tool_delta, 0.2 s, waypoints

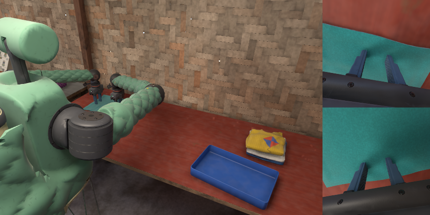R -311 848 1530, -2 100 1, 42 0 91, 39. L -475 848 1604, 2 100 -1, 42 0 91, 40. Base. Camera 1644, 0 49 87, 100 0 0

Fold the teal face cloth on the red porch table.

R500500503500500500497 L500500503500500500497 B500500500
